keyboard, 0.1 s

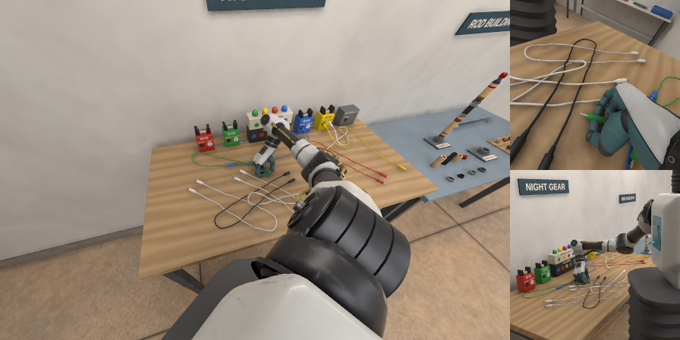R 57 631 503, 17 93 -31, -87 0 -48, 0, tips 18 35 106, 19 56 107, 7 44 66, -9 40 58, -21 41 53. Base. Head -51 49. Camera 627, 1 76 65, 100 -1 0

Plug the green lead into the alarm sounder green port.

> r11 w2 k1 x1 thumb -1 -4 3 index -1 4 3 middle 0 0 -1
